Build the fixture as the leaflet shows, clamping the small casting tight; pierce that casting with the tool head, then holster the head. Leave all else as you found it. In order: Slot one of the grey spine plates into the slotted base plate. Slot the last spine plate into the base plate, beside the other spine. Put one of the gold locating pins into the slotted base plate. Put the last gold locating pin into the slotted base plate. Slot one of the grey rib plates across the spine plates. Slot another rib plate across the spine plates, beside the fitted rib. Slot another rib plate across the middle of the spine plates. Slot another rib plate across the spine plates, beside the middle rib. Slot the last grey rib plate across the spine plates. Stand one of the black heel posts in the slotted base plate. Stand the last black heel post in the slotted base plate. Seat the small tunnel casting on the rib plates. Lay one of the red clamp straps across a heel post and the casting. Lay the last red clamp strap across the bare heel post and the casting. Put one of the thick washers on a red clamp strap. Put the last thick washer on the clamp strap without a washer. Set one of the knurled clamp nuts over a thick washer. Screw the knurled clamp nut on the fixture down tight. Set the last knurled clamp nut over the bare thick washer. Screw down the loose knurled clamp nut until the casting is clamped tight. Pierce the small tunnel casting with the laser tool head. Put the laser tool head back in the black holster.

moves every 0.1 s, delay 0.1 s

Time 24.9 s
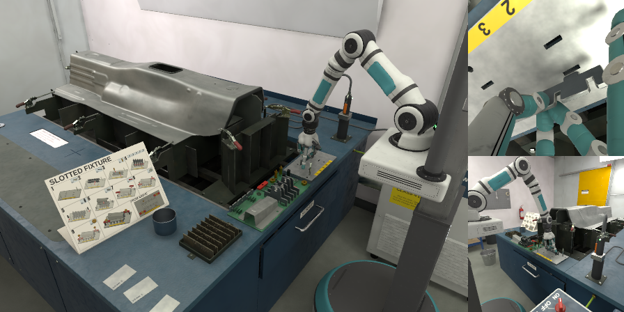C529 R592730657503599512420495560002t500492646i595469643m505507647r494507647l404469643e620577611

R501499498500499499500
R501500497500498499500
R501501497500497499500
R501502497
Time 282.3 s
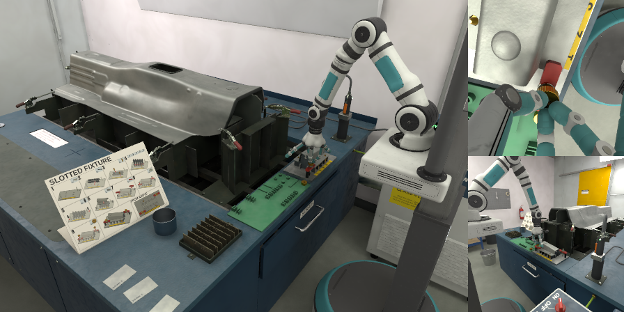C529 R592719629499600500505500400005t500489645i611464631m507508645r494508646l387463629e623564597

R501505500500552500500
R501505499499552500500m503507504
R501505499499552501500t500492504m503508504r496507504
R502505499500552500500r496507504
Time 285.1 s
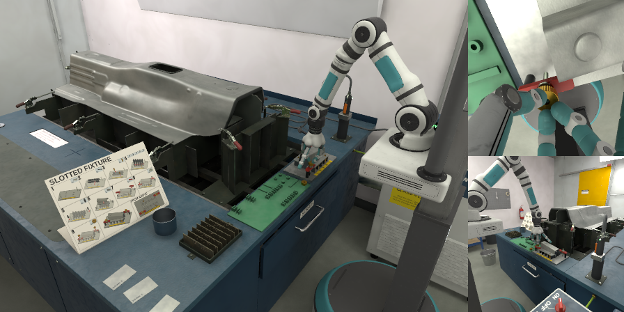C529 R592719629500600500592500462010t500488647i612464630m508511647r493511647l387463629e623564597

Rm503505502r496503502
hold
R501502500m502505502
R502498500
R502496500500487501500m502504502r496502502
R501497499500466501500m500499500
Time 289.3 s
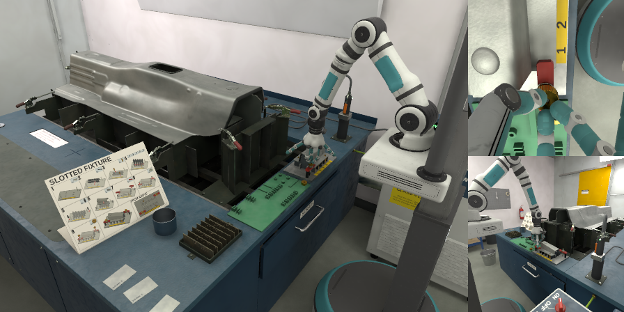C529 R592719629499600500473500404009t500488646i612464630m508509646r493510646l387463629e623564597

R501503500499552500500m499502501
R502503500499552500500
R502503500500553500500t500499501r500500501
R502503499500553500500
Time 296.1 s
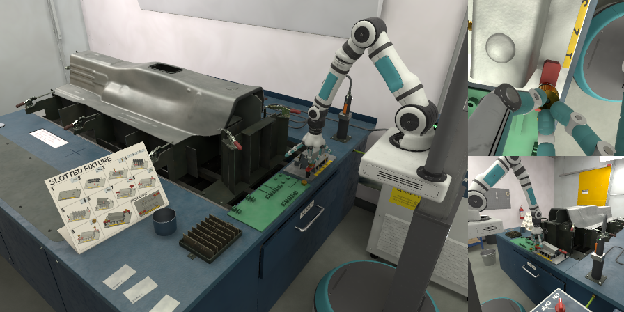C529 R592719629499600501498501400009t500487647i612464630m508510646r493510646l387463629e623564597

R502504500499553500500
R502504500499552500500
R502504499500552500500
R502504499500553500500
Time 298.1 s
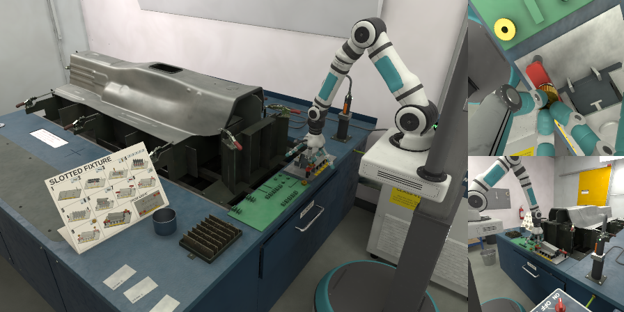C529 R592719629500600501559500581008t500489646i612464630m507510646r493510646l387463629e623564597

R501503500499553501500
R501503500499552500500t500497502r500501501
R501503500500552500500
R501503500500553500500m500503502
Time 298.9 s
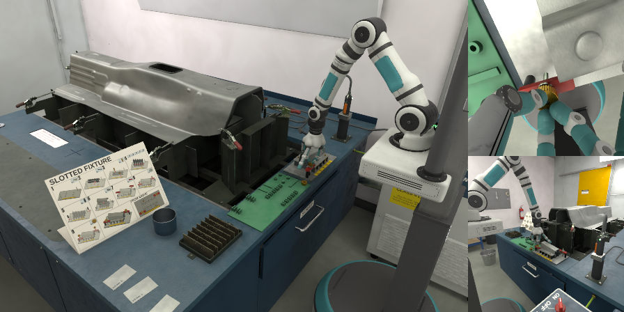C529 R593719629499600500593501462008t500488647i612464630m507509647r493510647l387463629e623564597

hold
R501503500
R501500500
R501497500500497500500
R501496500500480500500t500499501m500501501
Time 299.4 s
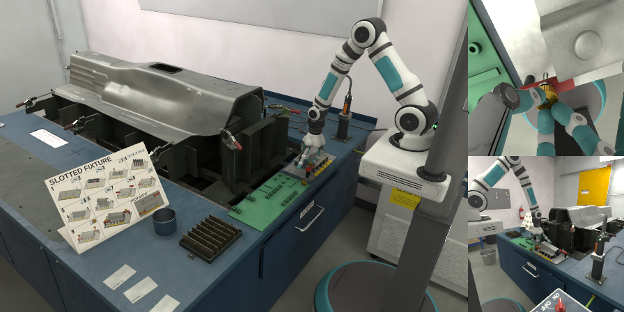C529 R592719629500600500593500464012t500485647i612464630m508512647r493511647l387463629e623564597

R501497499500460500500t500502500m499498500
R501499499500451500500t500502499r500499499
R501499500501449500500t500502499m499498499
R501499500501449501500
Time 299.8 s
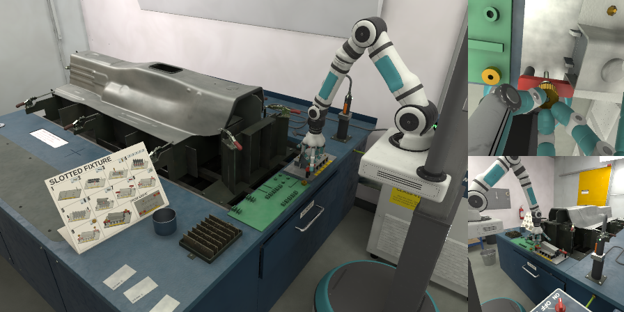C529 R592718629500600501596500529010t500487647i612464630m508511647r493510647l387463629e623564597

R501499500500449500500
R501500500500449500500
R501500500500449500500
R501500500500449500500
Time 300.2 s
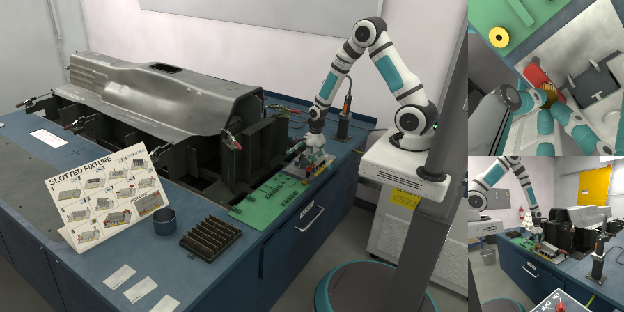C529 R592718629499600500557500582009t500487647i612464630m507511647r492510646l387463629e623563597

R501499500500448500500
R501499500500448500500
R501499500501449500500
R501500500501449500500
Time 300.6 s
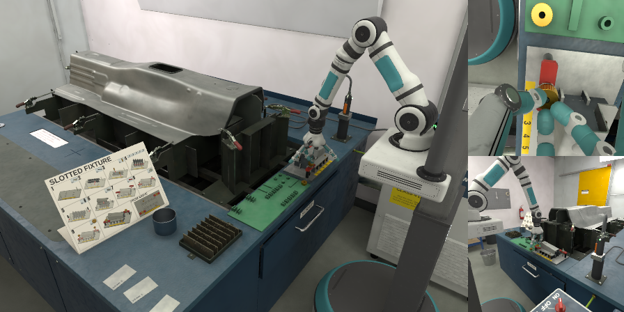C529 R592718629499600500483500599009t500487647i612464630m507511647r492510646l387463629e623564597

R501499500500449500500
R501499500500449499500
R501499500501449500500
R501500499501449500500
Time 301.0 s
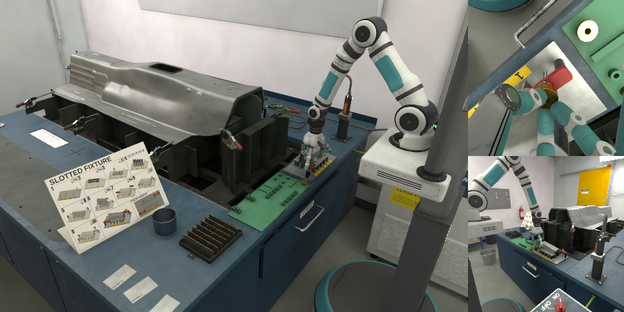C529 R592718629499600500414499551009t500487647i612464630m507511647r492510646l387463629e623563597

R501500500500449500500
R501499500500449500500
R501499500501449500500
R501499500501449500500
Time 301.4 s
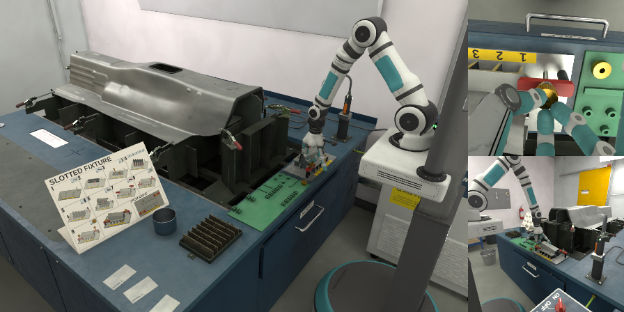C529 R592718629499600500401499487009t500487647i612464630m507511647r492510646l387463629e624564597

R501500500500448499500
R501500500500448499500
R501499499500449500500
R501499499501449500500
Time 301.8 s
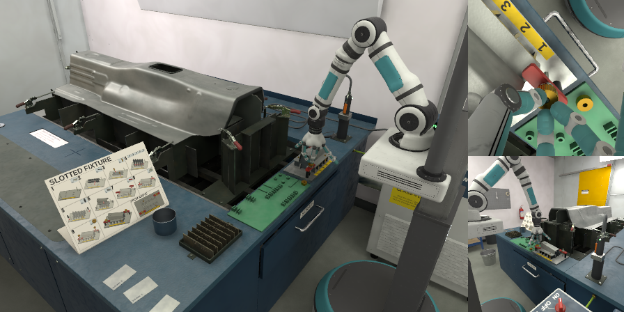C529 R592718629500600500439500421009t500487647i612464630m507511647r492510646l387463629e623564597

R501499500501449500500
R501499500500449500500
R501499500500449500500
R501499500500449500500
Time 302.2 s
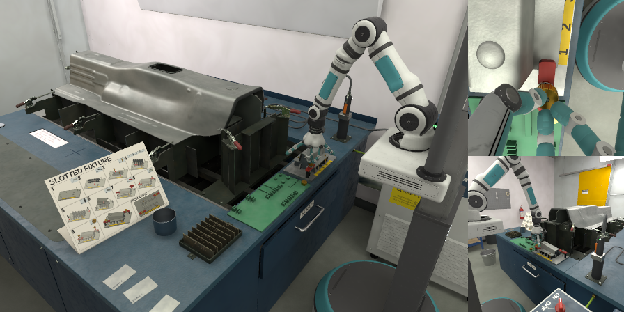C529 R592718629500600500510500401009t500487647i612464630m507511647r492510646l387463629e623564597

R501502500500462500500
R501506500500483500500
R501506500500510500500
R501504500500534501500
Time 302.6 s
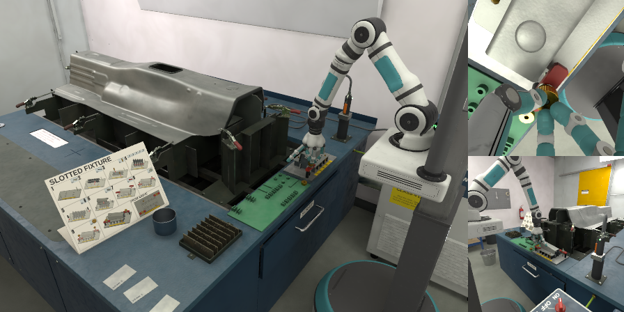C529 R592719629500600500550500414009t500488646i612464630m507510646r493510646l387463629e623564597

R501504500500548501500
R501504500500552500500
R501504500499553500500
R501504500499553501500r500501501
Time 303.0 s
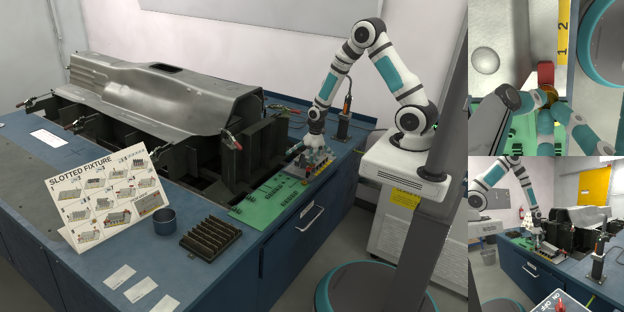C529 R592719629500600500475500403009t500488646i612464630m508510646r493510646l387463629e623564598

R501504499500552500500
R501504499500552500500
R501504499500553500500
R502504499499553501500
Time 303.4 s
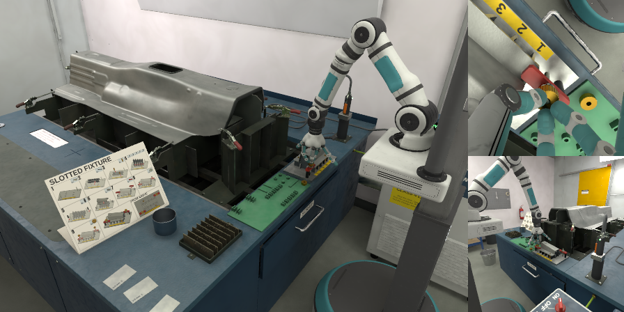C529 R592719629500600501420500440008t500488646i612464630m508510646r493509646l387463629e623564597

R502504499499552501500
R501504499499552500500
R501504499500553500500t500499501
R501504499500553500500r499502501
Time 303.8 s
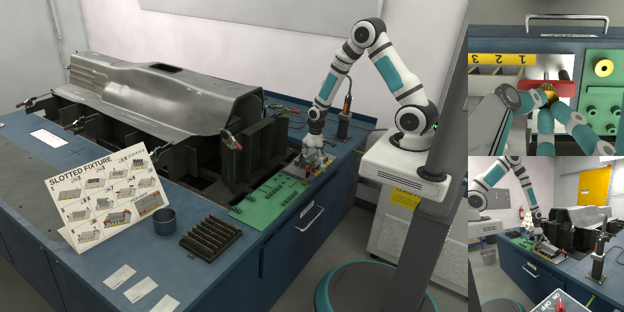C529 R592719629500600501402500522008t500488646i612464630m508510646r493509646l387463629e623564597

R501504499499552501500m498501501
R501504499499552501500
R501504499500553500500
R501504500500553500500
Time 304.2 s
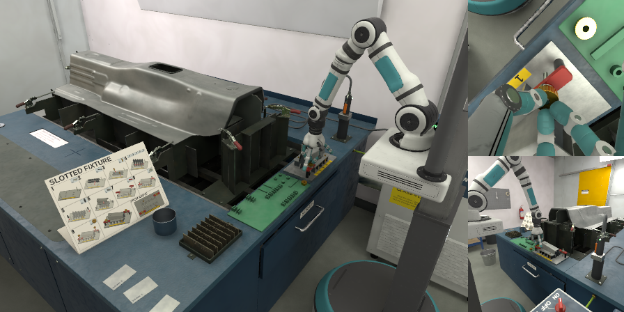C529 R592719629500600500437499578008t500488647i612464630m507510647r493510647l387463629e623564598

R501504500500553501500r500501500
R501504500499552501500
R501504500499552500500
R501504500500553500500
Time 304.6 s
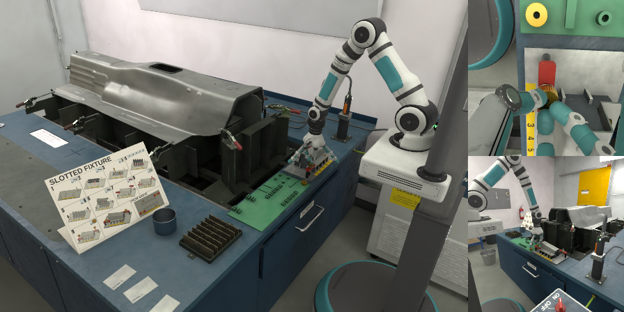C529 R592719629499600500509500600008t500488647i612464630m507509647r492510646l387463629e623564598

R501504499500553500500t500498500
R501504499500552500500m500502500r501500500
R501504499499552500500t500498501
R501503499499553501500m500503501
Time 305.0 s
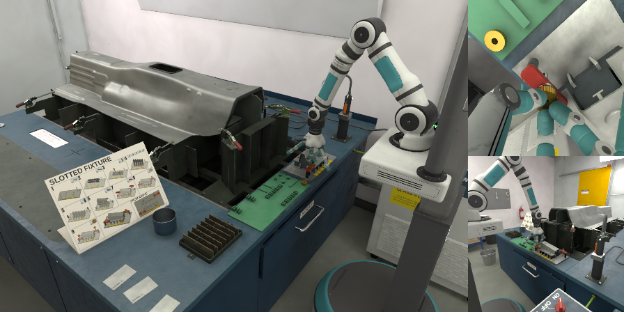C529 R592720629500600501576500565008t500487646i612464630m507509646r492510646l387463629e623564598

R501503499500553501500m500503501
R501503499500552500500
R501503500500552500500
R501503500500546500500
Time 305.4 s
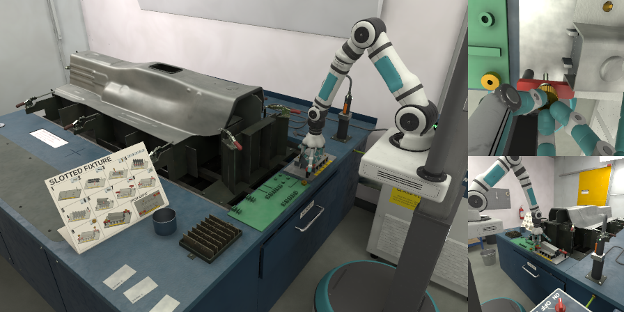C529 R592720629500600500599500485008t500488646i612464630m507510646r493510646l387463629e623564598

R501503500500527501500
R501503500500510501500m500503501r499500501
hold
hold
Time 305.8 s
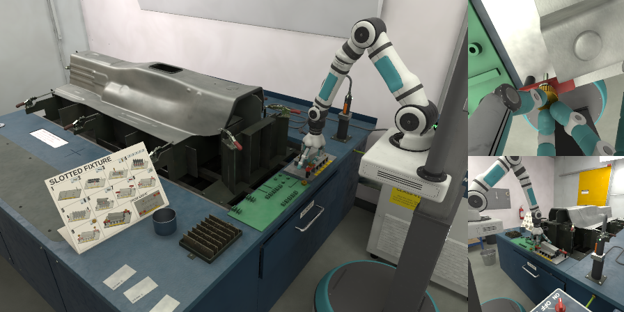C529 R592720629499600500592501462008t500488646i612464630m507510646r493510646l387463629e623564598

R501500500m500503502
R501497500500497500500t500497502
R501496499500479500500t500499501m500501501
R501497499500460500500t500501499m500499499
R501499500501451500500
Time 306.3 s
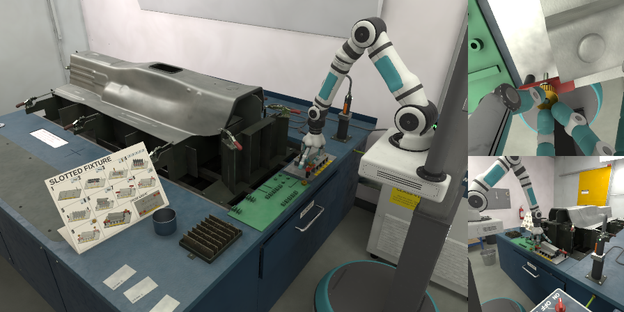C529 R592719629499600500597501474012t500485648i612464630m508512648r492510647l387463629e623564597

R501500500501449500500r501500499
R501499500500449500500
R501499500500449500500
R501499500500449500500
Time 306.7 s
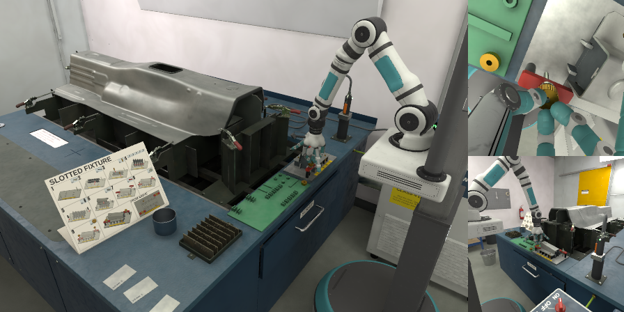C529 R592719629499600500588500547010t500487647i612464630m508510647r492510647l387463629e623564597

R501500500500449500500
R501500500501449500500
R501499500501448500500
R501499500500448500500
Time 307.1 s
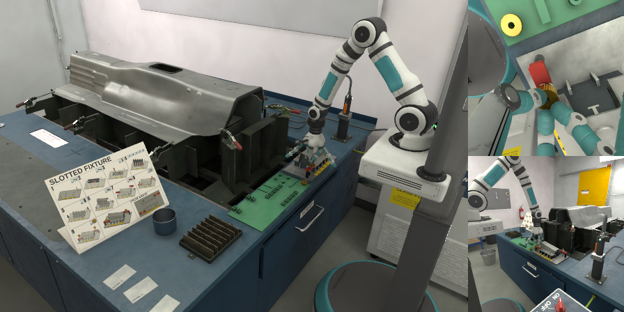C529 R592719629499600501522500598010t500487647i612464630m508511647r493510646l387463629e623564597

R501499500500449500500
R501500500500449500500
R501500500501449500500
R501499500501449500500
